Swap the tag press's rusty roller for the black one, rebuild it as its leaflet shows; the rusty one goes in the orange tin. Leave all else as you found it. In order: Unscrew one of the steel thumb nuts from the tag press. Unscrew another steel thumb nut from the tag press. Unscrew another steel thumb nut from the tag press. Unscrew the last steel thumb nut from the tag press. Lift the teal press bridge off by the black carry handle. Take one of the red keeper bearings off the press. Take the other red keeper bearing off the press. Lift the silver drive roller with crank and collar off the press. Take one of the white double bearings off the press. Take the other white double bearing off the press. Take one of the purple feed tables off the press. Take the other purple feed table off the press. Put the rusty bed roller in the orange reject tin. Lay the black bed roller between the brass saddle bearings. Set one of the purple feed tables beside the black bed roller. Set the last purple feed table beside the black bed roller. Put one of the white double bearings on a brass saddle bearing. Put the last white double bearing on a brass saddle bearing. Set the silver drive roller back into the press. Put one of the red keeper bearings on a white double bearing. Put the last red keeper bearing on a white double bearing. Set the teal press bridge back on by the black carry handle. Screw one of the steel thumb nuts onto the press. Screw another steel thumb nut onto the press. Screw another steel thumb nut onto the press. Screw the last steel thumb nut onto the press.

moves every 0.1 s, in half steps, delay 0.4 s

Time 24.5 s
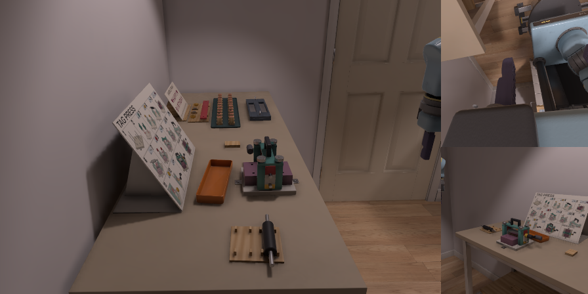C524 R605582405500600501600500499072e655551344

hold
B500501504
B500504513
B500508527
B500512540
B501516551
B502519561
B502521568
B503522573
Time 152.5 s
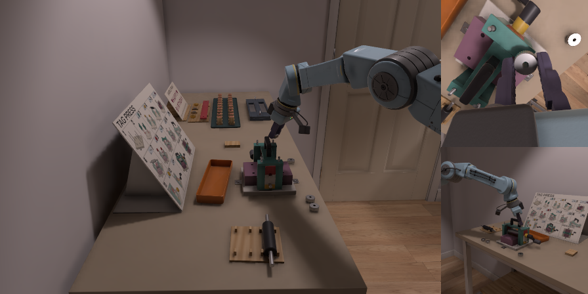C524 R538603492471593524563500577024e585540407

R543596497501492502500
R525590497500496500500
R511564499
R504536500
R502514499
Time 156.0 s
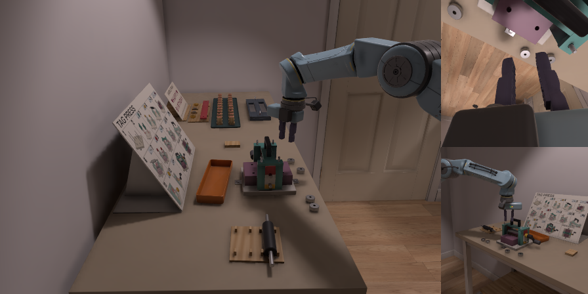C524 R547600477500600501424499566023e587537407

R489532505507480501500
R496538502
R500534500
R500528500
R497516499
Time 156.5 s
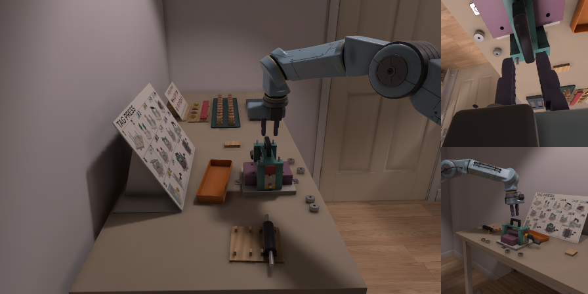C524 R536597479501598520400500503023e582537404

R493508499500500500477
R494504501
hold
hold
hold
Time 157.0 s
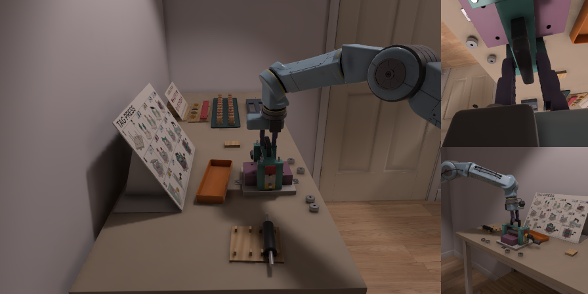C524 R535605479500598521400500500023e582539404

hold
hold
R502500499
hold
hold
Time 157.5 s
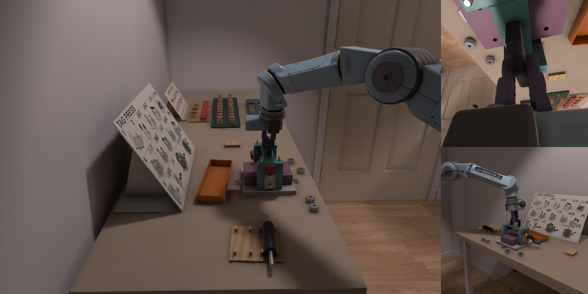C524 R534605479500598521400500500012e582540404

R500498500
R500496500
R500486500
R500474500
R500462500
R499458498
R491462487
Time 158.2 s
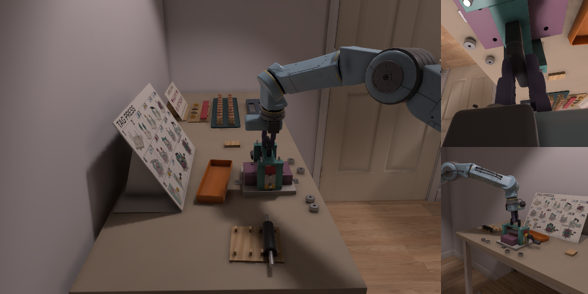C524 R534605479500598521400500500012e582540404

R478472468
R459486444
R448502425e471460454
R443514414
R443520414
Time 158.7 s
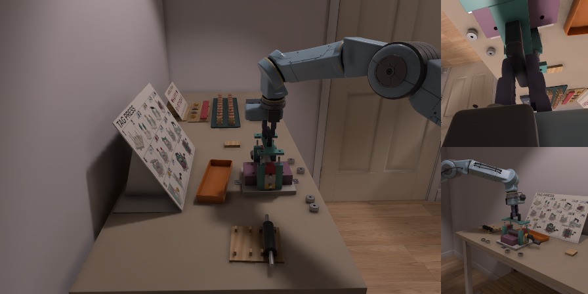C524 R534597479500598521400500500012e582536403

R444526416
R443528414
R443530414
R444532416
R445536420499500498500
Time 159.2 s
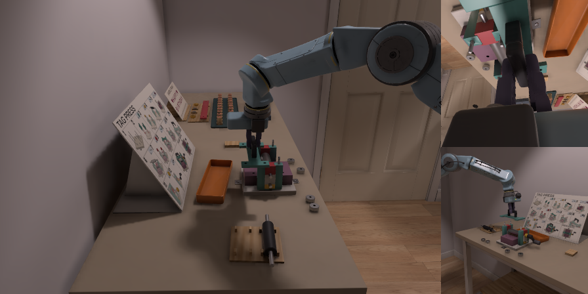C524 R520597458500598521400500500012e575527391

R444540418
R444544418
R446544422
R446548422
R451552428
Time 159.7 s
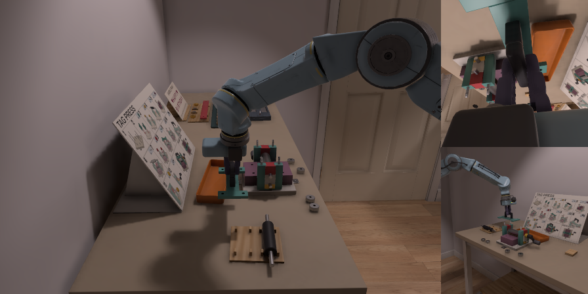C524 R504606436500598521400500500012e565526381

R463556442
R474552461
R487540482
R496528493
hold
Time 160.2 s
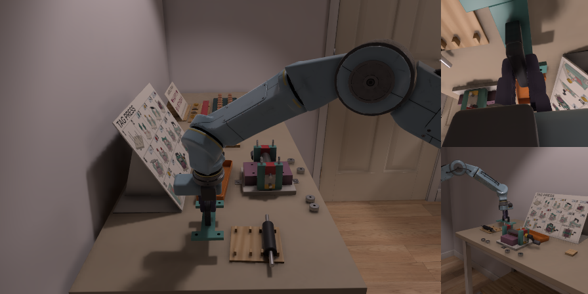C524 R491618416500598521400500500012e554533371

R500504500
R500500500500502500500
hold
hold
R500500500500500500510
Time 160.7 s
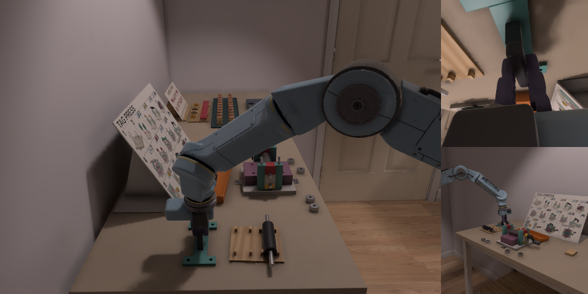C524 R486629409500598521400500500012e550539369

hold
hold
hold
hold
hold
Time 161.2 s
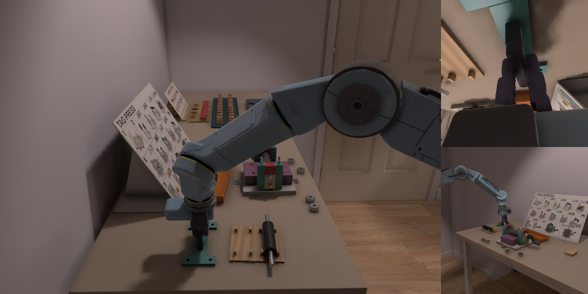C524 R486629409500598521400500501012e550539369

R503498501
R507496501
R504488500
R502478499
R500466500
R504458503500502500511
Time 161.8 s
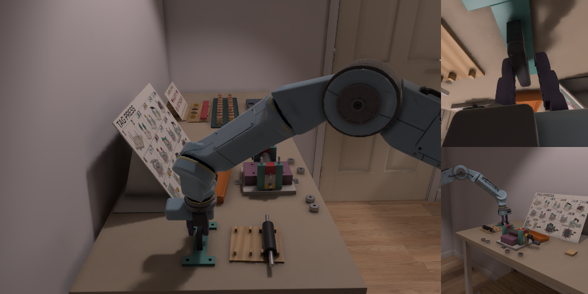C524 R486629409500598521400500501022e550539369

R512448516498512501500
R528442531496528500500
R548440552494546501500
R562448568491560500500
R569454578490568503500e529486532
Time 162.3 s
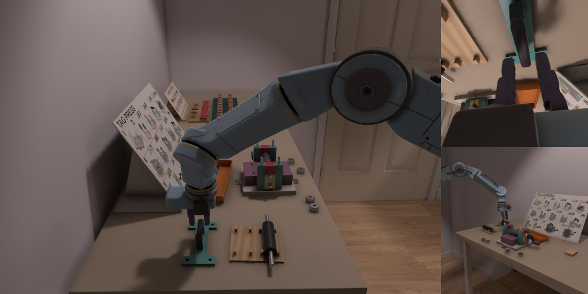C524 R487621410500598521400500502024e552534368

R570460579491570504500
R572466578493572504500
R573474582493572504500
R573484582492572506500
R576492583495576507500
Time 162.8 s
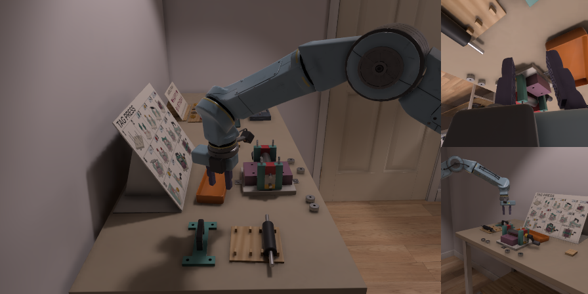C524 R503606426506599512414499551033e559527374

R573506582497574508500
R565520575497566508500
R550538556499548507500
R532554533500530504500
R513554514501514502500
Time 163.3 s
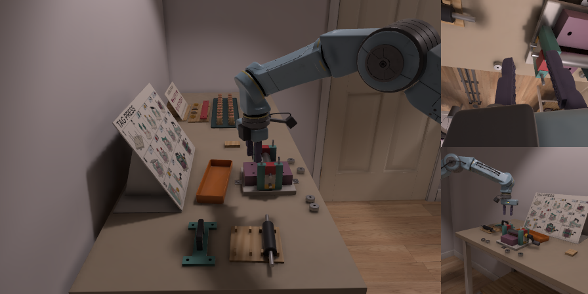C524 R521601446505600502461500592033e569527386

R504546505500504500500
R499528503
R498512505500500500466
hold
R501500502
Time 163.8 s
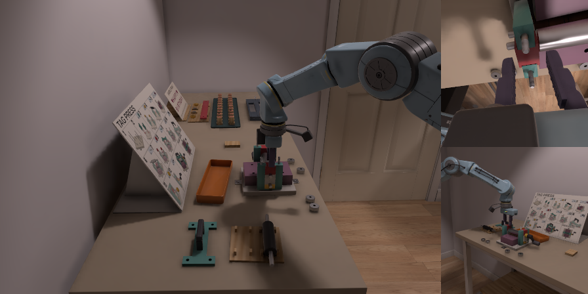C524 R533613459500600500500500600033e574533395

hold
hold
hold
hold
hold
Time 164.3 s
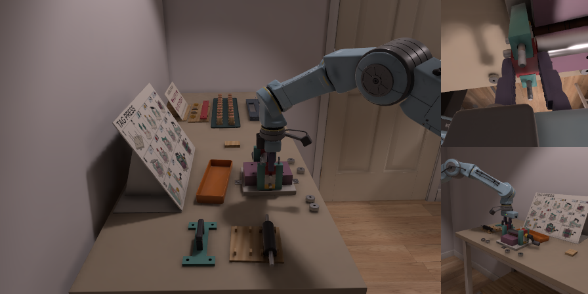C524 R532615460500600500500500600024e573536396

R500478500
R500452500
R500438500
R498436501500502500500
R491450495500510500500
R483468488500526500500
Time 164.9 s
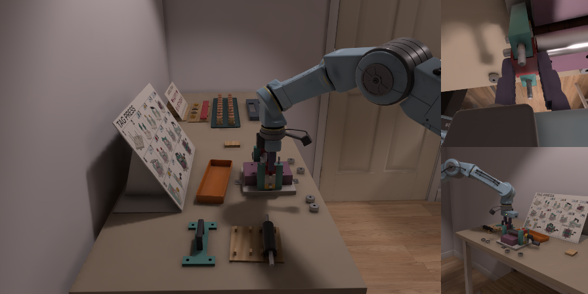C524 R532614460500600500500500600024e574535396

R468492476499550498500
R456514464499572498500e457510467
R449534458499586498500e448520463
R445544456499590498500
R443556457499592498500
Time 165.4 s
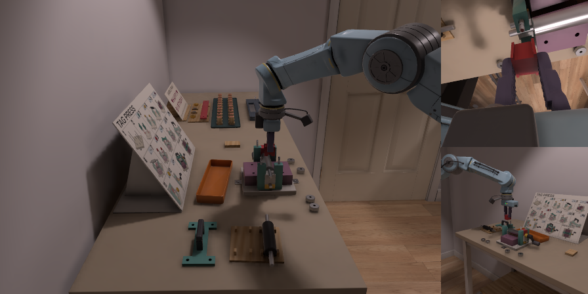C524 R531600459500600500507500600024e574530393

R442564455499594498500
R446572457499588498500
R452576461499582498500
R463576469500564500500
R477566480502542499500
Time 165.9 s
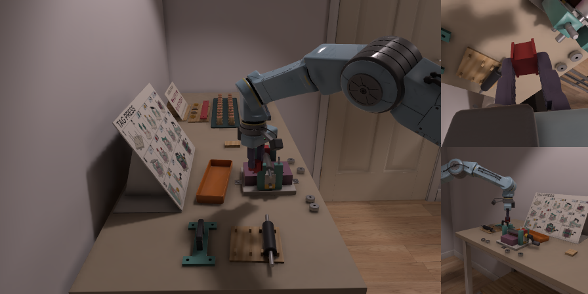C524 R517609448500600500578500563024e561536384

R490552489500522500500
R496534497
R501514502
hold
hold
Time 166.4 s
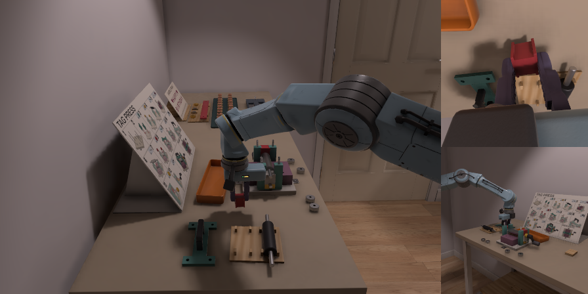C524 R506628439500600500600500502024e551549378

R500504500500500500510
R500504500500500500509
hold
hold
hold
hold
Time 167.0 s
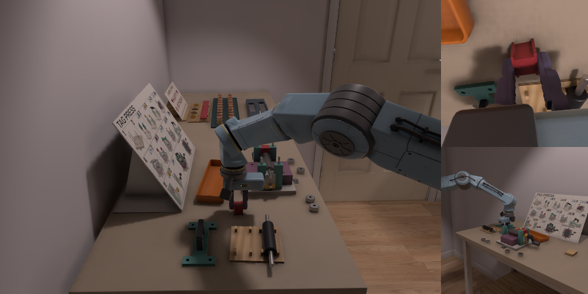C524 R505632439499600500600501499024e550552378

R497498499
R494492501
R496476500
R499456503502498499500
R507432514506488499500
R516416532512472501500
